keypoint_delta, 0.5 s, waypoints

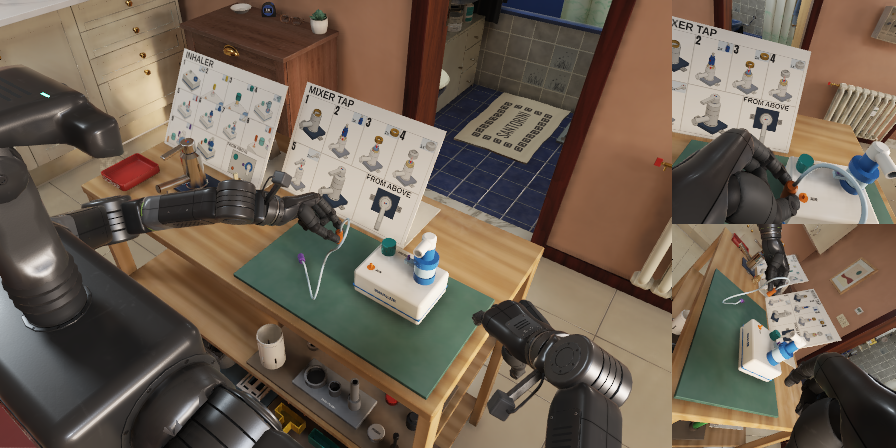R 249 680 475, 12 93 34, -46 -25 85, 56, tips 15 -1 125, 16 95 126, 7 43 74, -10 40 66, -21 39 60. L -5 695 758, 71 66 -25, -31 -2 -95, 2, tips 15 -35 125, 16 -61 126, 7 -44 66, -10 -42 59, -22 -40 53. Base. Camera 883, 0 66 75, 100 1 0

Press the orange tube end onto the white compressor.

R500500501501502496497499504t500500500i500500500m500500499r500500499l500500500 L566563505506494504503494496t501489497i501512496m500499498r500499498l500499498 B500501500
